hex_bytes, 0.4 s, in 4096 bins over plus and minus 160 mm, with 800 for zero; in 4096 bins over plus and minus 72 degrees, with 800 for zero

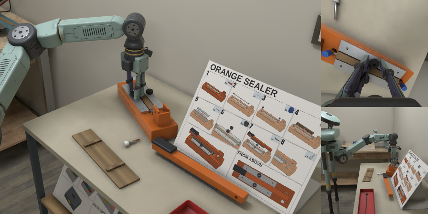R -68 702 1210, 0 100 0, -78 0 62, 28. Base. Camera 1630, 2 53 85, 100 -3 0

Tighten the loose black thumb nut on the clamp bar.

8008018028048072D0C3B800800800
